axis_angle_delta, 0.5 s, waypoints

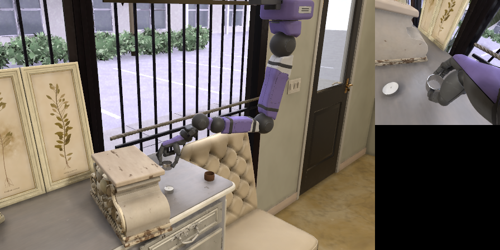R 524 -203 72, 39 17 -90, 59 -80 11, 39, tips 15 17 122, 24 71 123, 6 71 123, -8 28 67, -17 30 58. Base. Camera 1373 820 703, -65 -68 -32, -72 69 0

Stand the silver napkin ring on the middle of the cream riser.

position: 5.0 1.6 11.2; rotation: -0.30 -0.83 0.47 6.9; gripper: 2.4; thumb: 0.1 2.1 -0.5; index: -0.1 -1.1 -0.2; middle: 0.0 -0.9 -0.3; ring: 0.0 0.0 -0.3; little: 0.0 0.1 -0.1
